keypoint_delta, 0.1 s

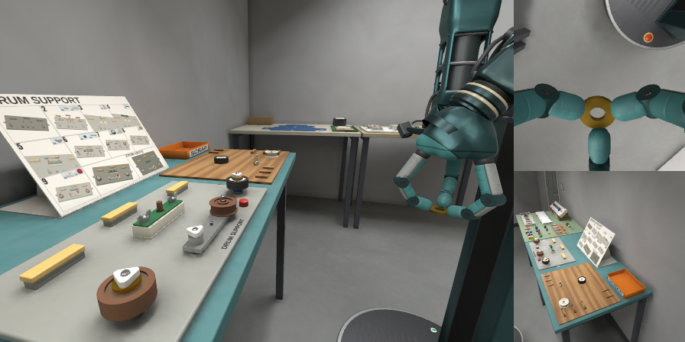R 291 171 354, 0 100 0, 97 0 -24, 24, tips 0 -22 137, 17 10 137, -17 10 137. Base. Camera 234, 0 28 96, 100 1 0

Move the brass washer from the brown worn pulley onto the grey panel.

R496501501516499497488499504t500508495i491495495m508495495 B530500501
